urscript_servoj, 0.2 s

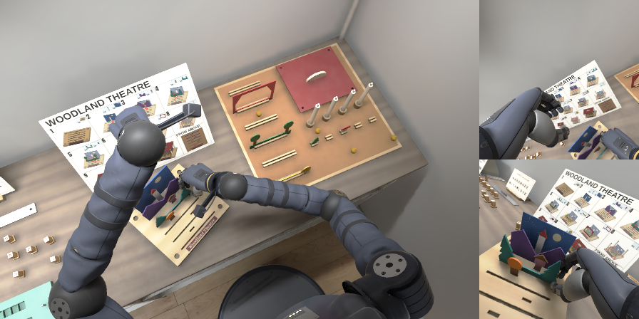R joints 35 17 -44 105 23 -73 42, 554 8 63, 5 28 -96, 96 24 12, 12, tips 15 33 124, 24 60 125, 6 61 125, -10 40 66, -21 39 59. L joints 98 13 -62 79 58 -103 55, 610 25 385, 0 0 -100, -100 0 0, 30, tips 15 -24 124, 21 -69 126, 4 -69 125, -12 -70 122, -27 -72 109. Torso joints 725. Base. Camera 249 27 1083, 28 -19 -94, -56 -83 0
servoj([0.6150, 0.2931, -0.7728, 1.8261, 0.4002, -1.2722, 0.7337]) # right
rq_move(222) # right
set_thumb([0.015, 0.033, 0.124]) # right
set_index([0.024, 0.060, 0.125]) # right
set_middle([0.006, 0.061, 0.125]) # right
set_ring([-0.010, 0.040, 0.066]) # right
set_little([-0.021, 0.039, 0.059]) # right
servoj([1.7125, 0.2227, -1.0781, 1.3785, 1.0039, -1.7975, 0.9655]) # left
rq_move(176) # left
set_thumb([0.015, -0.024, 0.124]) # left
set_index([0.021, -0.069, 0.126]) # left
set_middle([0.004, -0.069, 0.125]) # left
set_ring([-0.012, -0.070, 0.122]) # left
set_little([-0.027, -0.072, 0.109]) # left
set_torso([0.725])
set_base([0.000, 0.000, 0.0000])

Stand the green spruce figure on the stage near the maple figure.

servoj([0.6653, 0.2923, -0.7451, 1.8610, 0.4428, -1.3500, 0.7332]) # right
rq_move(211) # right
set_thumb([0.015, 0.031, 0.124]) # right
set_index([0.024, 0.063, 0.125]) # right
set_middle([0.006, 0.063, 0.125]) # right
rq_move(177) # left
set_base([0.000, 0.000, 0.0001])
